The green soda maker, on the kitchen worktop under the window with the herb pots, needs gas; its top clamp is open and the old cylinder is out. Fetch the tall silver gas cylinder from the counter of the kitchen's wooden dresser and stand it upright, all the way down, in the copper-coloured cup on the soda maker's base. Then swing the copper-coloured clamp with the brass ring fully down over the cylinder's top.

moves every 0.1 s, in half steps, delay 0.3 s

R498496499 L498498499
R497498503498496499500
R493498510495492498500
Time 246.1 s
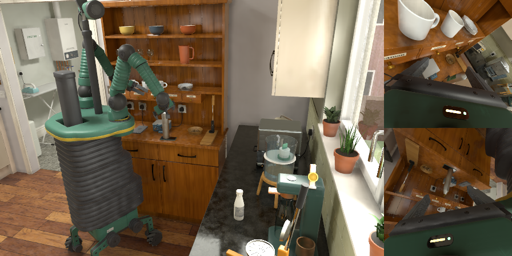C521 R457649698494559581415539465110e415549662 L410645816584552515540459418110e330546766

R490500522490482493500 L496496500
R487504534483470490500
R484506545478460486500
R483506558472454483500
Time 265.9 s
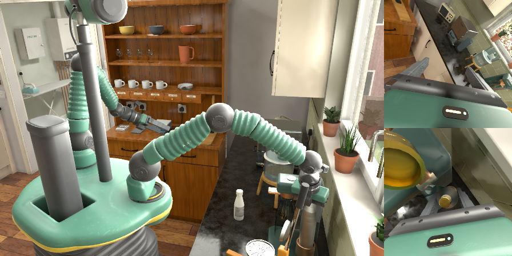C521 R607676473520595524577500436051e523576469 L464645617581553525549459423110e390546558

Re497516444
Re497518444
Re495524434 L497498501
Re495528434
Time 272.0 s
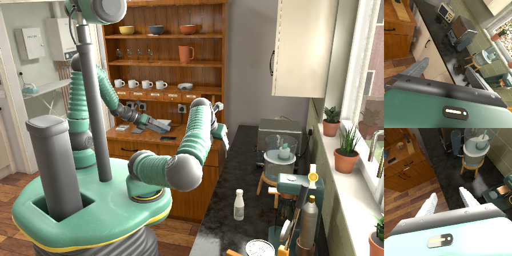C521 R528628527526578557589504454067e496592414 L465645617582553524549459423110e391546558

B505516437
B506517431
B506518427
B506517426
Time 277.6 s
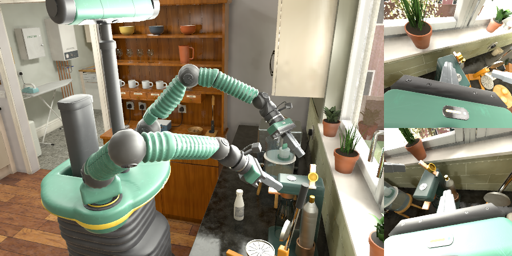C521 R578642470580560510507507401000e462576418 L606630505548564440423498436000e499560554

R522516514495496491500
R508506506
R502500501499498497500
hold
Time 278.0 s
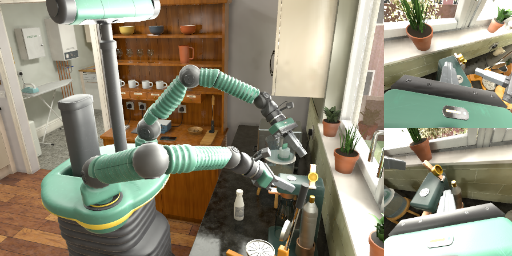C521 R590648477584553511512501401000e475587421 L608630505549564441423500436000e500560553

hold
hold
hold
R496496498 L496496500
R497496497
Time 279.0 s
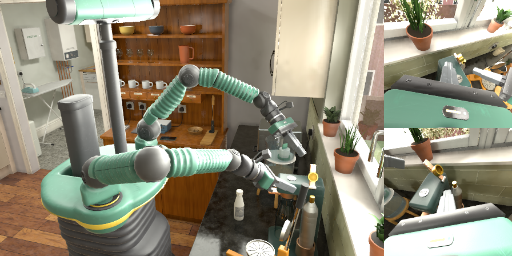C521 R591649477585551511513500401000e476589421 L607629505549564441423500436000e500560553

R512506503 L507508490
R528516506 L511512485
R540522509500502500500 L513514486
R542522510 L513514486
R537520510 L511514485
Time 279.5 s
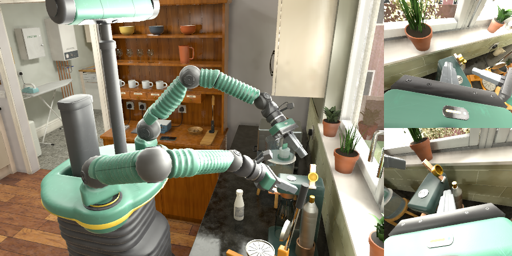C521 R593650477585552511513500401000e477590421 L608631504549564441423500436000e501561553

R527512508 L511514485
R517508506 L512512483501500498500
R512504508 L510512483
R508502506 L508512482
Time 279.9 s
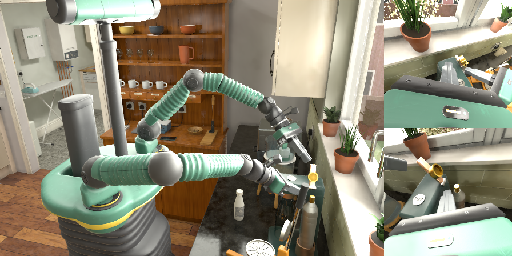C521 R601655479585552511512500401000e483595426 L611635501548564441423499436000e504564551

R503500503 L505508480
L499502478
R498496499 L490496478
R497496501 L487490481
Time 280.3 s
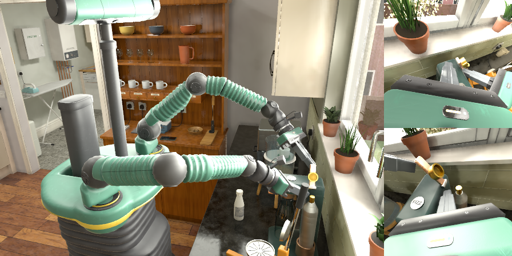C521 R604657480585552511512500401000e486597428 L614638497549565441423500436000e507567549

R498496504 L484488482
R499496506 L483488479
R500496511 L479486469
R501496513 L473484457
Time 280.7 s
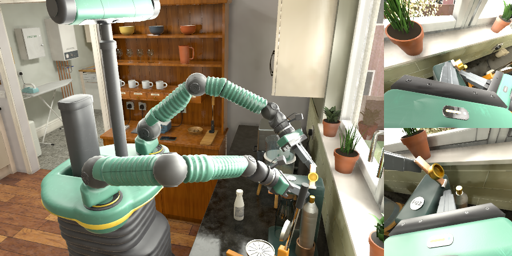C521 R605657480585552510512500401000e486598429 L613638493549565442423500436000e507568547

R502496516 L472484441
L469486427
R503498523 L472490417
R502498521 L477500419
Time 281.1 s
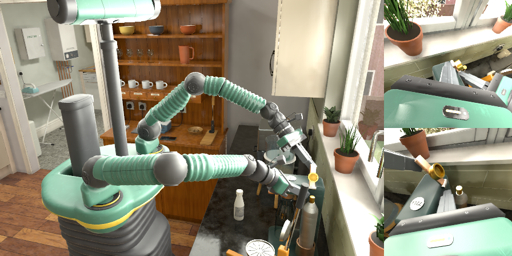C521 R604657480585552508510499401000e486597429 L613637491551565444425502434000e505566546

R490498502 L493506442
R478496499 L498506446
R456498491 L494516451
R437498480 L487524450
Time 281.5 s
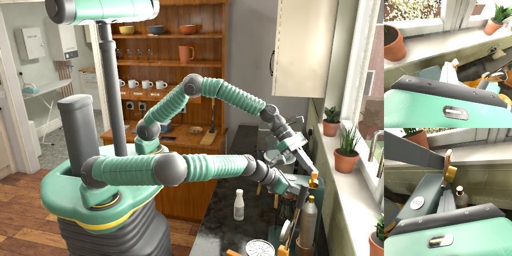C521 R604657480585552509511500401000e486598429 L609636478549565442423501436000e504567541

R421500475e456494447 L486530454
R413500474 L486532458
R417502475 L488530468
R426500480 L487526476
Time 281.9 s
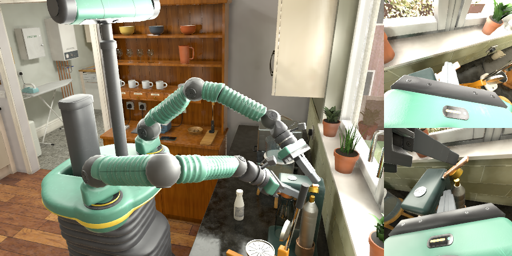C521 R595657479585551510512500401000e482596424 L608640471549565442423500436000e505570536

R444500488 L486524483
R462498492 L487520485
R480498495 L491514491
L493510497
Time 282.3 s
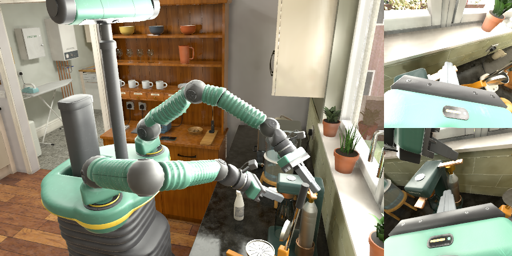C521 R579657475585551511512500401000e472594414 L607645466549564442423501436000e505572535

L495502502
L498494504
L499484502
L497476501
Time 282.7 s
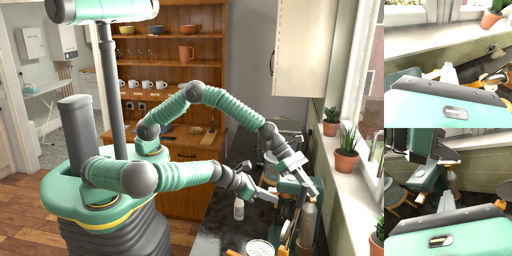C521 R575657474585551511512500401000e469594411 L605647464550564441423501436000e506572534

L497480503
hold
hold
hold
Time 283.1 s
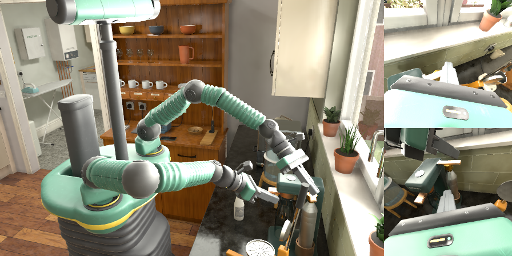C521 R575657474585552511512500401000e469594412 L605644464549564441423500436000e505571534

hold
hold
L497494503
R498498504
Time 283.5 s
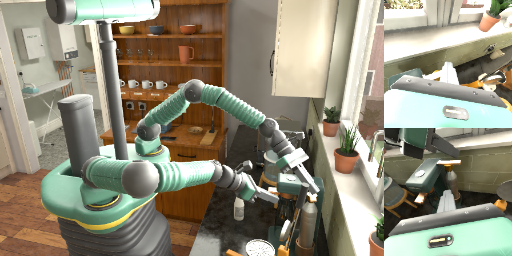C521 R575657474585552511512500401000e469594412 L605644464549564441423500436000e504571534

hold
hold
hold
R489492500500500500540 L497488501500500500540
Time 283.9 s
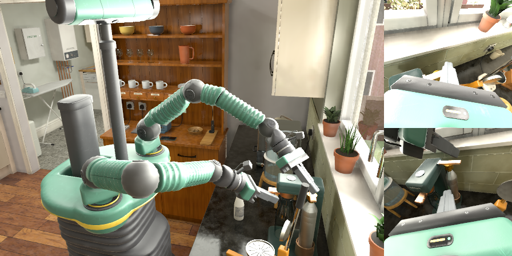C521 R575657474585552511512500401000e469594412 L605644464549564441423500436000e504571534

R477484496500500500540 L497476501500500500540
R459474493500500500540 L494458504500500500540
R447468491500500500540 L487442509500500500540
R453472492498500499540 L474434528500500500540
R469480497498500499540 L465434548500500500540
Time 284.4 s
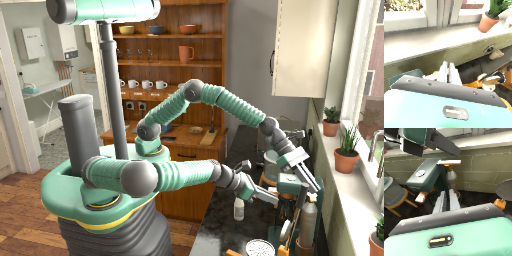C521 R573656473585552511512500401019e468593411 L605642464549565441423500436015e504571534

R485488500500500500540 L463446558500500500540
R495496502500500500533 L469460554500500500538
L478476538
L487484525
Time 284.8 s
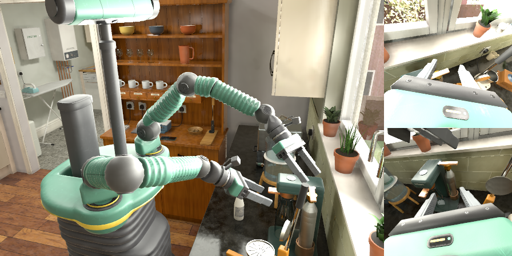C521 R565651471585551510512500401076e460588408 L600630468549564441423500436072e497563537

hold
L496496505
hold
hold
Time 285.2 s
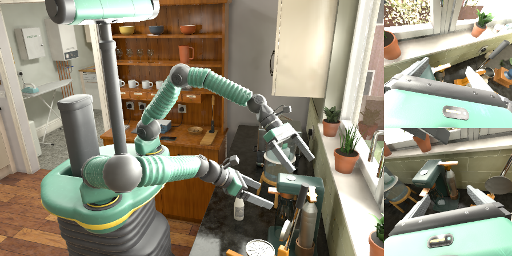C521 R564651472585551510512500401109e460588408 L596624476549564441423500436110e491557542

hold
hold
hold
hold
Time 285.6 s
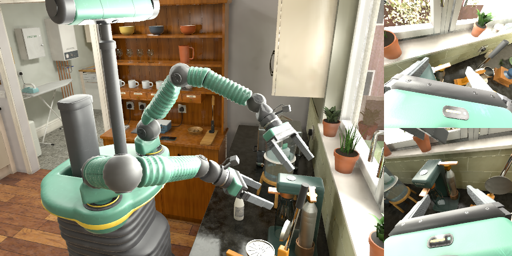C521 R564651471585551510512500401109e460588408 L595624477549565441423500436110e491557542

hold
hold
hold
hold
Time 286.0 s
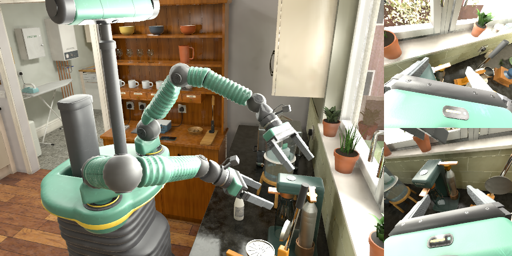C521 R564651471585551510512500401109e460588408 L595624477549565441423500436110e491557542

done
